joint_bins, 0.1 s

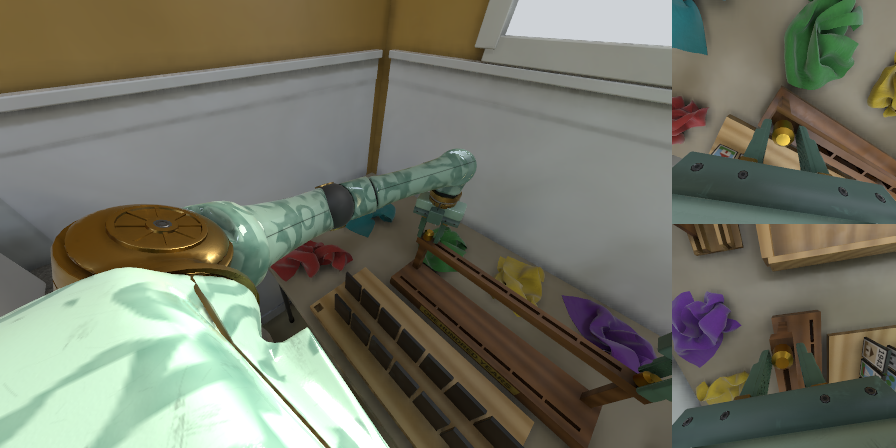R joints 88 22 -94 60 -122 96 94, 594 -173 942, 0 0 -100, -99 -11 0, 35. L joints 66 26 -48 61 97 -124 -94, 591 270 938, -1 0 -100, 34 -94 0, 35. Torso joints 364. Base. Camera 108 66 1406, 45 58 -68, 79 -61 0

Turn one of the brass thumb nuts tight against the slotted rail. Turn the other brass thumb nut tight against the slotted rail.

130 128 124 128 132 125 89 81 128 129 126 129 129 129 169 81 128 128 128 128
